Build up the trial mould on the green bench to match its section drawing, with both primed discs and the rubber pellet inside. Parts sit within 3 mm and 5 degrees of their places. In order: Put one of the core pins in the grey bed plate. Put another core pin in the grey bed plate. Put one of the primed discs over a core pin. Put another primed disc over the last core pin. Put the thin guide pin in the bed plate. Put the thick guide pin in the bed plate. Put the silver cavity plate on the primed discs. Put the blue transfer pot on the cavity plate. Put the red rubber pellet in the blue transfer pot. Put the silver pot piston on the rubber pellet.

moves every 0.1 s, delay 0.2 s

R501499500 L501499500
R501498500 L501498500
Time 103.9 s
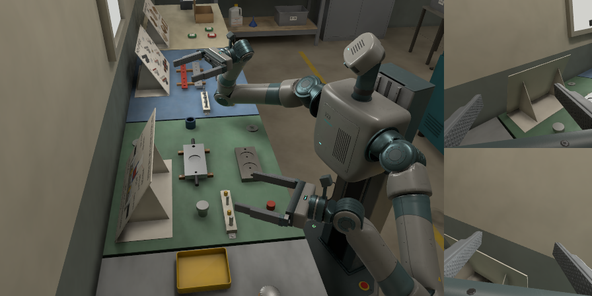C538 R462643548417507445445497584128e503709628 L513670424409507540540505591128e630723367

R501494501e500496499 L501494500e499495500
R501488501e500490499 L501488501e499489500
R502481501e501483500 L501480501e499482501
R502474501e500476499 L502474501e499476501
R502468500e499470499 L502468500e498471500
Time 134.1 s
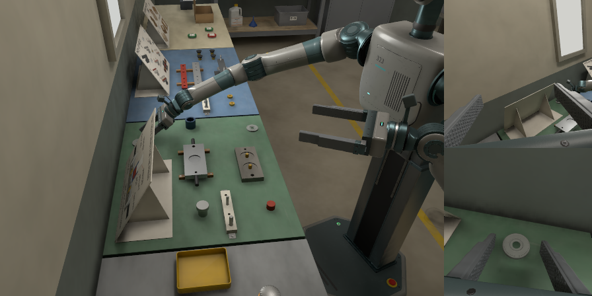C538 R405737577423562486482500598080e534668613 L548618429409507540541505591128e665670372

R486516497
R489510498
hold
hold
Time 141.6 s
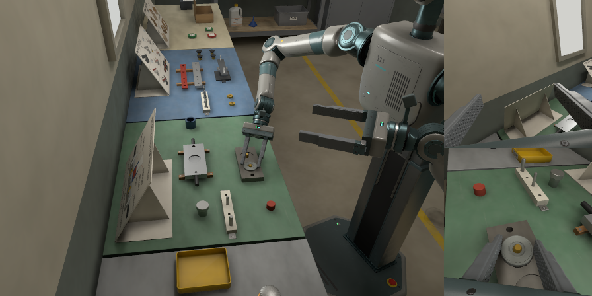C538 R527738527476562425405500531057e561664654 L548618429409507540541505591128e665670372

hold
hold
R500500500
R499500500
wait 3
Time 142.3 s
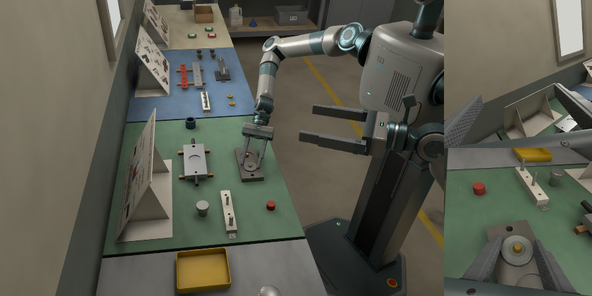C538 R526738527476562425405500531057e561664654 L549618429409507540541505591128e665670372

hold
R501499501500500501510
hold
hold
hold
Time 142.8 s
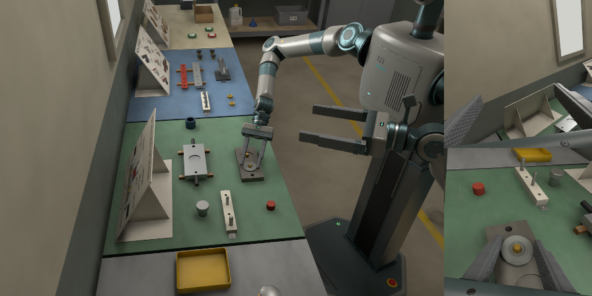C538 R526738527476562425405500531067e561664654 L549618429409507540541505591128e665670372

R501496500
R501489500
R502482506501502500513
R503479518502505499500
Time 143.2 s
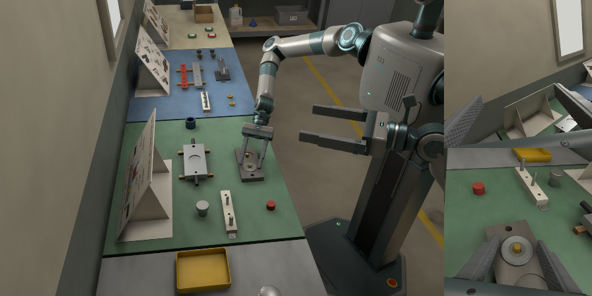C538 R526738527476562426405499531067e561664654 L548618429409507540541505591128e665670372

R505482534502509499500
R507489551503514498500
R508494556503515498500
R507498549503514499500
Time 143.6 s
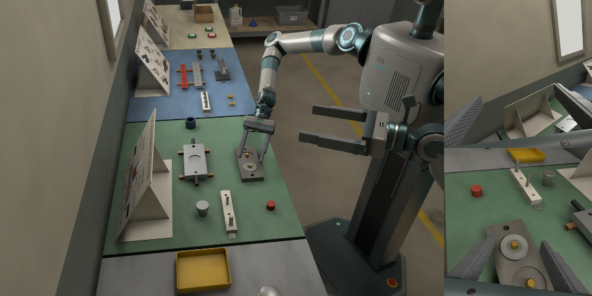C538 R527732533472564428407500537080e564660658 L548618429409507541541505591128e665670372

R506499538502510499500e525487519
R505501529502508499500e524496515
R504502527502508499500e525500513
R504501526502508499500e526502513
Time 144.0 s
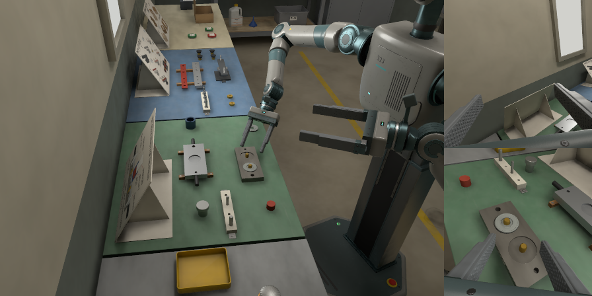C538 R529731549463566435413500549080e573652667 L549618429409507540541505591128e665670372

R504501527502508500500e527502512
R505501528502508499500e528502512
R505501529502508499500e529501512
R505501530502508499500e529499512
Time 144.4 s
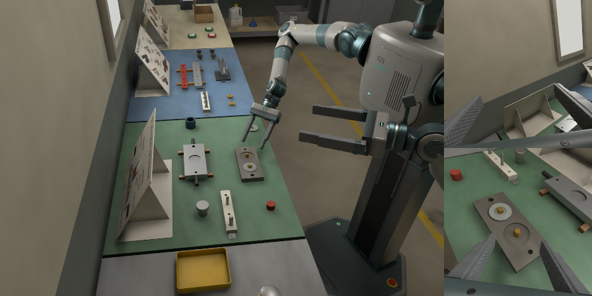C538 R530732557459568440418500557080e581652671 L548618429409507541541505591128e665670372

R505501530502508499500e529499511
R505502533502509499500e532499511
R505502537502510499500e539501512
R506502542502512499500e547504511
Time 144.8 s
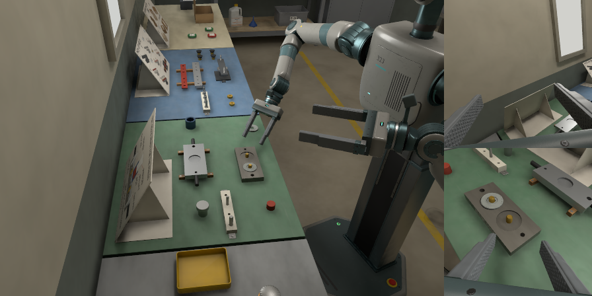C538 R531733566455570445423500563080e590651675 L548618429409507541541505591128e665670372

R507502548503513498500e557507511
R509503557503516497500e570512508
R510503566504518497500e581516504
R511505571504519497500e586520498
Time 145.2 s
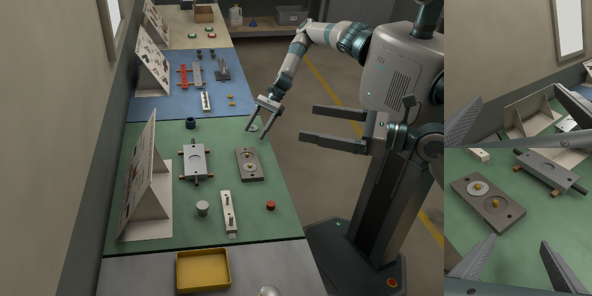C538 R533734579450572452431500573080e604652679 L548618429409507541541505591128e665670372

R511505568503519497500e580523491
R510507555502516497500e566524488
R507508540502512498500e548524487
R504506523e528518490
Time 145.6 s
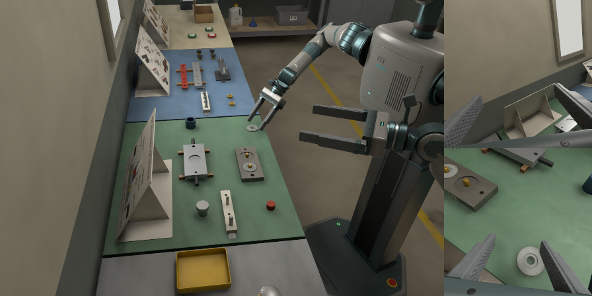C538 R536735601444575465447500585080e629656679 L549618429409507541541505591128e665670372

Re514511494
hold
hold
hold
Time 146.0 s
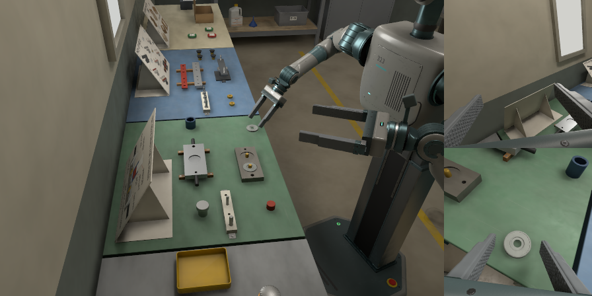C538 R537737608443577471454500589080e641662676 L548618429409507540541505591128e665670372

R501501500
R498507499500500499500e500512495
R495513497e500523490
R490517495e500533485
R488516493e499536483
